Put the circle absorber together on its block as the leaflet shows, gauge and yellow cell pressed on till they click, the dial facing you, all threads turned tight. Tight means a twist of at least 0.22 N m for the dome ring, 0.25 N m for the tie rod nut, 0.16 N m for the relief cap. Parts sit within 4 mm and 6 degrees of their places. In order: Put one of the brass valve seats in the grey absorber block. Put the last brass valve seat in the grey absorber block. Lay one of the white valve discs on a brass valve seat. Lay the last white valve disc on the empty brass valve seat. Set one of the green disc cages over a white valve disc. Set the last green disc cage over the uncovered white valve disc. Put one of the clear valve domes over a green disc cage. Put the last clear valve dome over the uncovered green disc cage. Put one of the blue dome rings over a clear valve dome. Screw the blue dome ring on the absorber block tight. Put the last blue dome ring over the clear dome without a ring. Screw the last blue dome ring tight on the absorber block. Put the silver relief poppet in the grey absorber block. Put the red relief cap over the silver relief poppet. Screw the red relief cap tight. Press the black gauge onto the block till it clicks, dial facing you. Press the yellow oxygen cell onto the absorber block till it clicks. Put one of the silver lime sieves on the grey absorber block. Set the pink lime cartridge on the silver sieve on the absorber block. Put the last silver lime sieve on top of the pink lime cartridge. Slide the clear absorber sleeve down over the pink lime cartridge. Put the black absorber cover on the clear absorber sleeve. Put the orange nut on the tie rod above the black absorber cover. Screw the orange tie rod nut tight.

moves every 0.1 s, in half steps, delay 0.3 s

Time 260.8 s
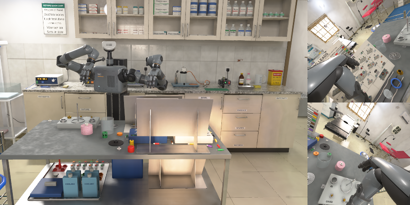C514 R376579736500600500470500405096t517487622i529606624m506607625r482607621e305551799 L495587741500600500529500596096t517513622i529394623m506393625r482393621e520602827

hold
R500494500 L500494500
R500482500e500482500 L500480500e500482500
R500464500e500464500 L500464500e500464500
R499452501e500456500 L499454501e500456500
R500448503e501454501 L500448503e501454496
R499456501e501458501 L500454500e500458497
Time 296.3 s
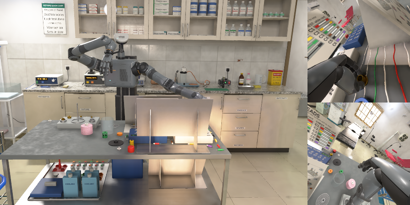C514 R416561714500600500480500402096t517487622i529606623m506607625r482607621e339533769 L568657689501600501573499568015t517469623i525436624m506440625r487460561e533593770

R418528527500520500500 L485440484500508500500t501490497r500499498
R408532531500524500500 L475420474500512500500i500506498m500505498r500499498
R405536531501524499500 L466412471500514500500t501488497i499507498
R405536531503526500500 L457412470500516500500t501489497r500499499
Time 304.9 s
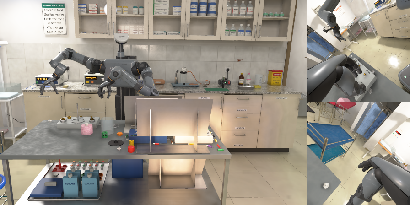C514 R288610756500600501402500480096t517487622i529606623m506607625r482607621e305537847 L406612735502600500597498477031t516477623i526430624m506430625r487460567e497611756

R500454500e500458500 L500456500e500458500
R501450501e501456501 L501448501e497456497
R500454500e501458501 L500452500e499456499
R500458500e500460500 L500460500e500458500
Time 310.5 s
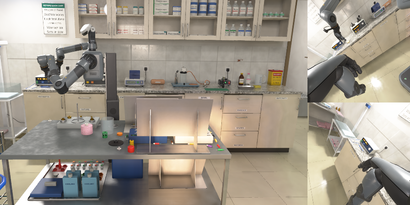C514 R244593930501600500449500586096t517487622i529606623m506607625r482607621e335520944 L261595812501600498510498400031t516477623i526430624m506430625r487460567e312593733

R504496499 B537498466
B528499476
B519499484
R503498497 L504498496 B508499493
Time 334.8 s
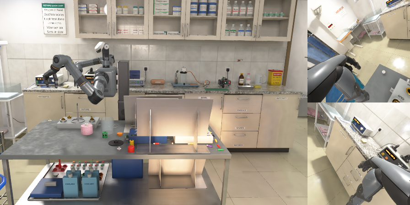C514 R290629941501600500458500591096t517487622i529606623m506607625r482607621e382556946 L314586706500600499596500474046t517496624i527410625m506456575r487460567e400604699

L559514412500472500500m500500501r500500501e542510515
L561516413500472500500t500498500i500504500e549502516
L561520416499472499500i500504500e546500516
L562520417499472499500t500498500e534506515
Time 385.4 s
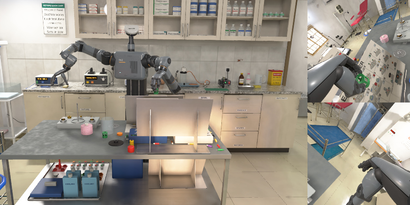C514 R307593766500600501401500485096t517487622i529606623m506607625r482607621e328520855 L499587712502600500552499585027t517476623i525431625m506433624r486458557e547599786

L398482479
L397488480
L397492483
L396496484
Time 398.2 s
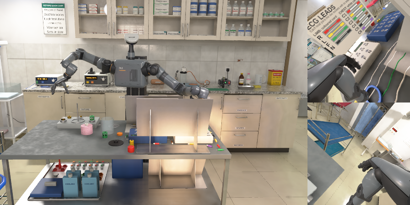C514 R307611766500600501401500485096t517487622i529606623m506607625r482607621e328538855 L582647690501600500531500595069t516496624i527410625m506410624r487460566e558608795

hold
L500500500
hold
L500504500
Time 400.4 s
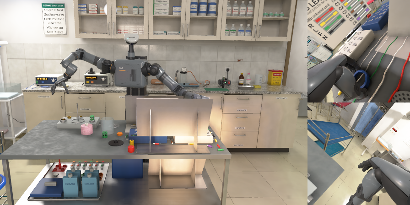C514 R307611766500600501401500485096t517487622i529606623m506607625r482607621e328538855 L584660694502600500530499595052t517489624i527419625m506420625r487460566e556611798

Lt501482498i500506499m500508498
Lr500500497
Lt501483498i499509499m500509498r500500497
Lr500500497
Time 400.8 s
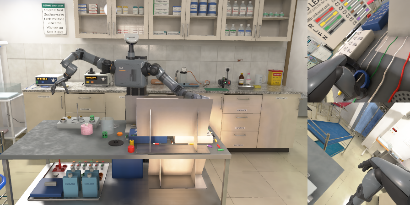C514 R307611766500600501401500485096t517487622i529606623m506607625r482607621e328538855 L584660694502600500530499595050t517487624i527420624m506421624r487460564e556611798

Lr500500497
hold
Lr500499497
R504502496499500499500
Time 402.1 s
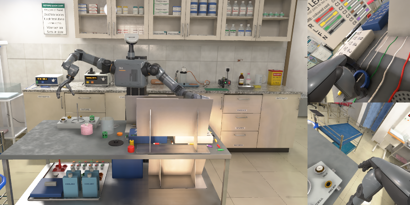C514 R327615751527595484405523479096t517487622i529606623m506607625r482607621e325540849 L584660694502600500530499595050t516487624i527420624m506421624r487458557e556611798

R640454420464518420500e488532470
R628434420466524413500e488540470
R609418419469532405500e489544469
R583402419473540398500
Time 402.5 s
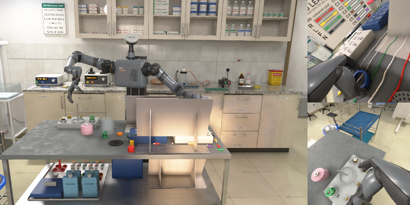C514 R359611733565564460425560472096t517487622i529606623m506607625r482607621e323546842 L584660694502600500530499595050t516487624i527420624m506421624r487458557e556611798

R546400421479548392500
R504406424486556388500
R461428429494564388500
R424458437502570387500
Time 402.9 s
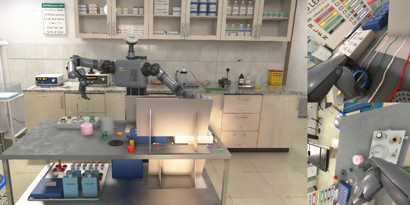C514 R381590714574498433475592469096t517487622i529606623m506607625r482607621e321556835 L584660694502600500530499595050t516487624i527420624m506421624r487458557e556611798

R397498449510574387500e503576486
R380546469520578389500e507578490
R376592493528582394500e511578494
R387624515534584397500e514574497
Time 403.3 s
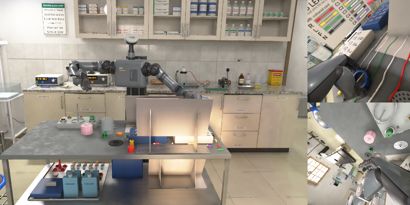C514 R368575699511456411538585463096t517487622i529606623m506607625r482607621e320570830 L584660694502600500530499595050t516487624i527420624m506421624r487458557e556611798

R413628529534580400500e519572490
R449588513524576401500e526570464
R489532489510572404500e533562434
R522496473503568405500
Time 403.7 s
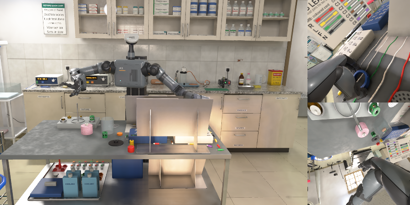C514 R342594698443490419565555448096t517487622i529606623m506607625r482607621e322582830 L584660694502600500530499595050t516487624i527420624m506421624r487458557e556611798

R544480471503560411500
R558470471503552417500
R570462474504546424500
R575458477505538431500
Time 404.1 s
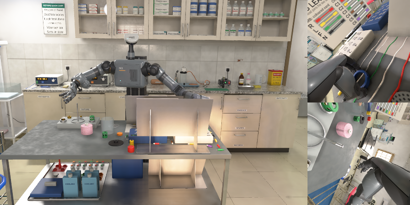C514 R338606698427557463551511415096t517487622i529606623m506607625r482607621e332597813 L584660694502600500530499595050t516487624i527420624m506421624r487458557e556611798

R578458480508532439500
R577462487511526448500
R569466494510520456500
R559470498509516463500
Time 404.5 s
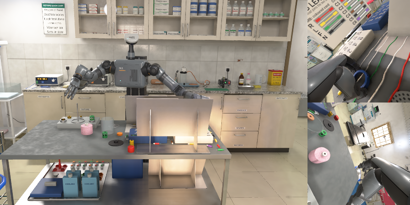C514 R355600693461591486521493402096t517487622i529606623m506607625r482607621e343599795 L584660694502600500530499595050t516487624i527420624m506421624r487458557e557611798

R550474499509512472500
R538480499507508479500
R525486500506504486500
R511494500
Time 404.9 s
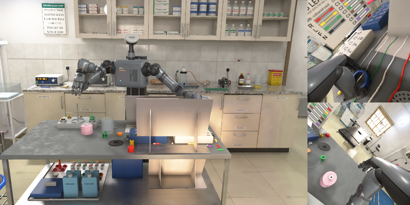C514 R371593692491600497504497400096t517487622i529606623m506607625r482607621e351597786 L584660694502600501530499595050t516487624i527420624m506421624r487458557e557611798

R503498500
R500500500500500500500
Lt503483498m500508499r500499499
hold
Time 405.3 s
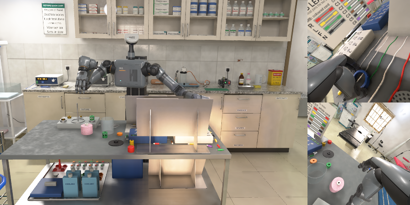C514 R376591692499600501501501400096t517487622i529606623m506607625r482607621e353596784 L584660694502600500530499595050t516487624i527420624m506421624r487458557e557611798

R493502510500502500500 L500494503
R471508531500506500500 L500476511500498500500
R450514552500508500500 L498456527500494500500
R438516566499510499500 L496442554500490500500
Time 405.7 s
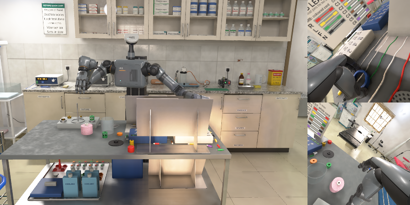C514 R376591692499600501500501400096t517487622i529606623m506607625r482607621e352597784 L584660694502600501530499595050t518487624i527420624m506421625r486457556e557611798

R434518573500512500500 L495436575500488500500t500483497
R433518574500512500500 L495436583500488503500
R434518570501512499500 L495436586501490501500
R434520570503512500500 L495438586501490501500
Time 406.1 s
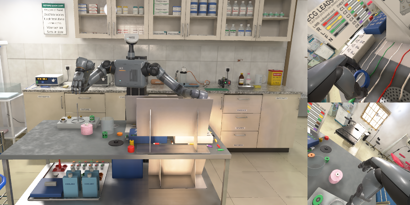C514 R363595706500600500492500400096t517487622i529606623m506607625r482607621e346604796 L583648705502600500524499597050t518487624i527420624m506421625r486457556e559611811

R431520570501512501500 L495438586501488501500
R433520571500512500500 L496438588501488501500
R433520571501512499500 L496440585501490501500
R433520571503512500500 L498450569501490501500
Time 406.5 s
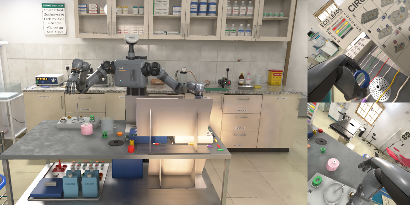C514 R348599721500600500483500401096t517487622i529606623m506607625r482607621e341610812 L581635724502600500515500599049t517487623i527420624m506421625r486457556e558610829

R434520570501512501500 L498466547
R434520570501512501500e508520562 L498484521501498501500
R435520568503512500500 L499496504
R433520568503512500500
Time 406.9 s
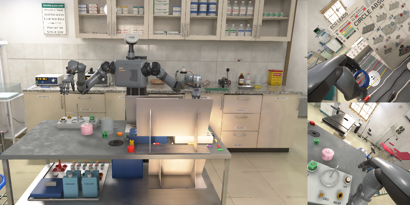C514 R333603738500600500474500403096t517487622i529606623m506607625r482607621e340615828 L580624739502600500508500600049t517487623i527420624m506421625r486457556e554608841

R433518571501512501500
R434520570500512500500
R440518564500510500500
R451514553501508501500
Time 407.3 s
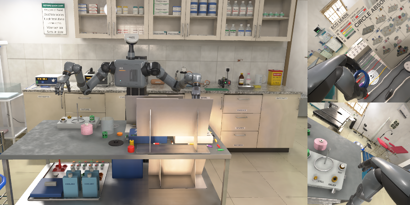C514 R319607753500600500466500406096t517487622i529606623m506607625r482607621e342618841 L580623739501600500508499600049t517487623i527420624m506421625r486457556e554608841

R467510535501506501500
R484506515
R496502504
hold
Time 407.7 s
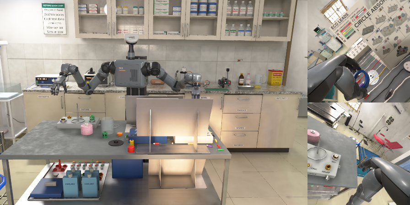C514 R308611765500600500460500408096t517487622i529606623m506607625r482607621e345620849 L580623740501600500508499600049t517487623i527420624m506421625r486457556e554608841

hold
B500500502
B498500508
B496500520
R501498499 L503500503 B494500533
L504500504 B492500544
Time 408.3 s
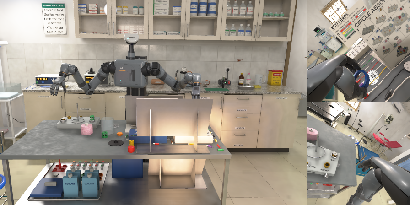C514 R307611765500600501460500408096t517487622i529606623m506607625r482607621e345620849 L580623740501600501508499600049t517487623i527420624m506421625r486457556e554608842

R503498500 B490500552
L503500503500498500500 B489499560
R500500500 B488499567
B487499572
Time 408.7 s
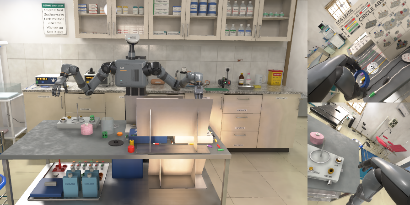C514 R317611753500600500470500405096t517487622i529606623m506607625r482607621e346620839 L592623757501600501497499600049t517487623i527420624m506421625r486457556e554608859

B486499573
R501500501 B485499575
L499498501 B485499576
R500500500 B486499575
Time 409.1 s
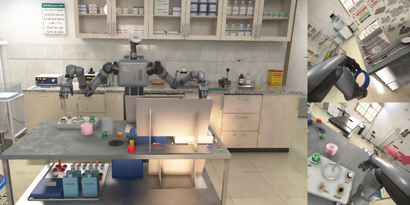C514 R340611732500600500490500400096t517487622i529606623m506607625r482607621e350620822 L607624794501600501476499597049t517487623i527420624m506421625r486457556e549608886

B487499571
B488499565
B489499557
R497500500 B491499548
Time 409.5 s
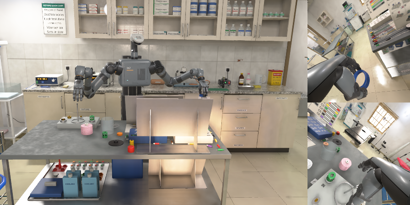C514 R366611717500600500511500401096t517487622i529606623m506607625r482607621e356620809 L615623833501600501457499590049t517487623i527420624m506421625r486457556e541608907

L499500499 B492499538
R497502500 B494500528
L500500497 B497500516
R497500500 L500500494 B499500506
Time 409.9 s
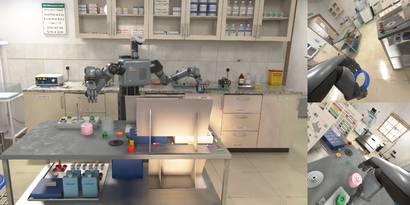C514 R393611708499600500530500405096t517487622i529606623m506607625r482607621e366620796 L614623870500600501440499580049t517487623i527420624m506421625r486457556e526608930

hold
hold
L500498500500502500500
hold
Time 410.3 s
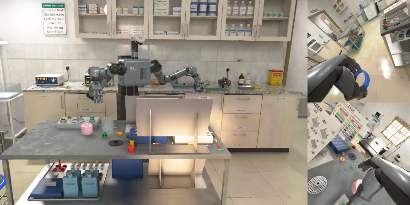C514 R398611707499600500534500406096t517487622i529606623m506607625r482607621e367620794 L613624878500600501436499577049t517487623i527420624m506421625r486457556e523608933

hold
Lt501484498m500509497
L500500500
hold
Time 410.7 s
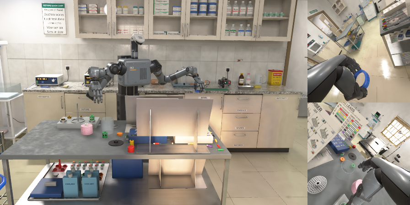C514 R398611707500600500534500406096t517487622i529606623m506607625r482607621e367620794 L613623877500600501437499578049t517487623i527420624m506421625r486457556e524608933

hold
hold
Rr500498500
Rr502475501
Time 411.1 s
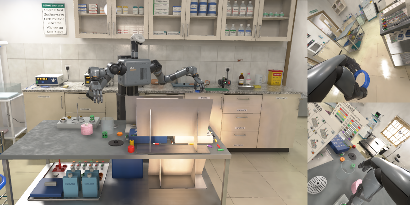C514 R398611707500600500534500406096t517487622i529606623m506607625r482607621e367620794 L613623877500600501437499578049t517487623i527420624m506421624r486457556e524608933

Rr505446485
Rr504441460
Rr502462447
Rr501486465
hold
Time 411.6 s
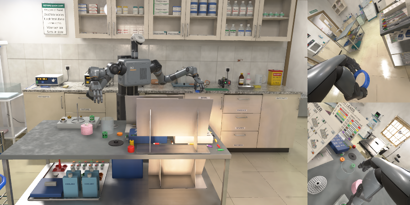C514 R398611707500600500534500406096t517487622i529606623m506607625r486565615e367620794 L613623877500600501437499578049t517487623i527420624m506421624r486457556e524608933

Rr500500495
R501502496500498500500t500503501i500498501m500497500
R510512476500492500500t500508502i500496501m500496500r500500497
R518520455500486500500t500502501i500498501m500498500r500500499
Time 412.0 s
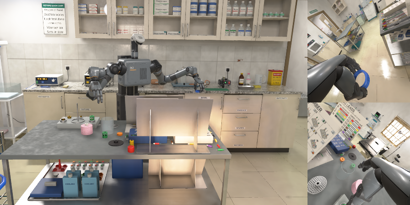C514 R398611707500600500534500406096t517487622i529606623m506607625r487540570e367620794 L613623878500600501437499578049t517487623i527420624m506421624r486457556e524608933

R521518444500482500500t500503501i500496501m500497500
R522512439500482500500t500503500i500496500m500497500
R523504438500482500500i500495500m500495500
R525500440497482500500t500505501i500499500m500498500
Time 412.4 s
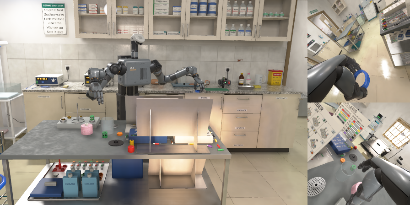C514 R401614701499600501541501409096t517492623i529603624m506604625r487540567e368618789 L613623878500600501437499578049t517487623i527420624m506421624r486457556e524608933

R525498437497482500500t500519502i499492502m500491501r500500498
R523500438500482500500t500504500i500495500m500495500r500501500
R523504438500482500500i500497499m500495500r500500501
R523512441499482499500t500495499i500501499m500496500r500500501
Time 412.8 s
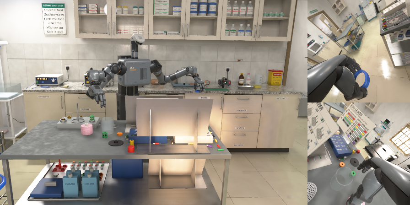C514 R406615687499600501553501415086t517497624i528598625m506600625r487540567e372612777 L613623878500600501437499578049t517487623i527420624m506421624r486457556e524608933

R521522444497482500500t500500499i500497500m500495500
R519532448497482500500t500503500i500495500m500495500
R519544454499482499500m500495500
R517554461499482499500t500504500i500496500m500495500
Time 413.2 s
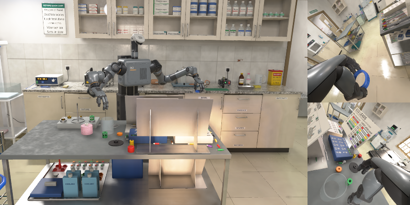C514 R411617673499600501565501424076t517501624i528594625m506592625r487540567e378606767 L613623877500600501437499578049t517487623i527420624m506421624r486457556e524608933

R513566468497484500500i500496500m500495500
R510574476499482501500t500506500i500495500m500495500
R507580482500482500500t500503500i500496500m500495500
R504578487499484499500t500506500i500495500m500495500
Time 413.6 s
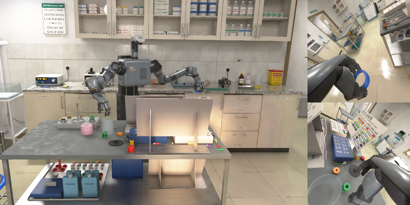C514 R415627664500600501575501434065t517505624i527588625m506586625r487540567e384603761 L613623877500600501437499578049t517487623i527420624m506421624r486457556e524608933

R504566493497486500500t500503500i500495500m500496500
R501548496499490501500t499503500i500495500
R500526500t499503500
R500506500t500503500
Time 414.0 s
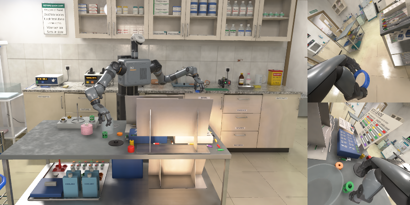C514 R416644660500600501583501444054t517511624i527582625m506580625r487540567e390602759 L613623877500600501437499578049t517487623i527420624m506421624r486457556e524608933

Rt500505499i500497499m500497499
Rt501510498i500495499m500495498r500500497
R500502500t500501500i500501500m500501500r500500499
R499516499r500500501
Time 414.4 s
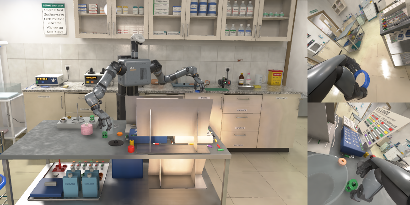C514 R416649660499600500584501446049t517513624i526578625m506578625r487540567e391602758 L613623877500600501437499578049t517487623i527420624m506421624r486457556e524608933

R499528499m500503501
R499530499499500499500r500500501
R500526500
R499516501
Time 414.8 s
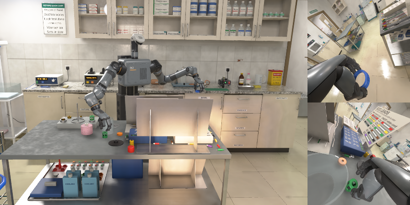C514 R416651660499600500584501446045t517517624i526578625m506578625r487540566e392602758 L613623878500600501437499578049t517487623i527420624m506421624r486457556e524608933

hold
hold
Rt500504500i500497500m500497500
Rt500506500i500495500m500495500
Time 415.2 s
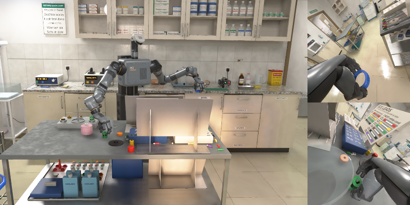C514 R416656660500600500584500447046t517516624i526578625m506578625r487540567e392603758 L613623877500600501437499578049t517487623i527420624m506421624r486457556e524608933

Rm500495500
Rt500505500i500495500m500495500
Rt500504500i500495500m500495500
Rt500504500i500495500m500495500
Rt500505500i500495500m500495500
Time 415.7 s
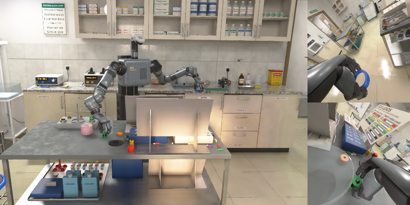C514 R416656660500600500584500446037t517521624i526574625m506574625r487540567e392603758 L613623877500600501437499578049t517487623i527420624m506421624r486457556e524608933

Rt500500499i500501500m500495500
Rt500504499i500498499m500499499
Rt501509498i500496499m500498499r500500498
Rt501513498i500495499m500497498r500500497
